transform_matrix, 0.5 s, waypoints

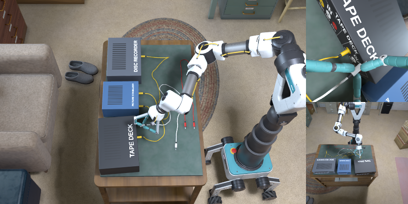R 720 -37 118, 51 2 -86, 46 -85 25, 12, tips 0 -11 167, 12 7 166, -11 6 167. Base. Camera 778 775 1785, -7 -50 -86, -99 11 2
matrix: 0.728 0.464 0.505 0.720 0.528 -0.849 0.019 -0.037 0.438 0.253 -0.863 0.118; gripper: 0.012; thumb: 0.000 -0.011 0.167; index: 0.012 0.007 0.166; middle: -0.011 0.006 0.167
base: 0.000 0.000 0.000

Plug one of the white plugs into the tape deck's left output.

matrix: 0.748 0.421 0.513 0.752 0.493 -0.870 -0.003 -0.044 0.445 0.255 -0.859 0.092; gripper: 0.009; thumb: 0.000 -0.010 0.167; index: 0.013 0.007 0.166; middle: -0.008 0.004 0.165
